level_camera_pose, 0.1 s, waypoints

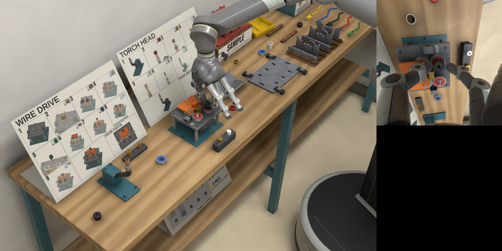R 76 1235 1479, 7 99 -8, 68 -10 -73, 29, tips 0 -27 176, 30 123 159, 0 25 178, -30 124 157. Base. Camera 2221, 0 68 74, 100 0 0
R519809620507599492568490427029t500500500i500500500m500500500r500500500 B500500500

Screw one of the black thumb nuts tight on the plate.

R519809620507599493573490433029i500502499m500500499r500500501
